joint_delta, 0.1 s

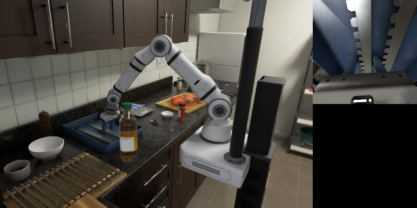R joints -21 41 102 -20 21 -140, 637 193 933, 31 -1 -95, 3 100 0, 50. Torso joints 569. Base. Camera -236 997 1498, 52 -79 -33, -83 -56 2

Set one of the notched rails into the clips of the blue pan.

R500504500496496504500 B500500500
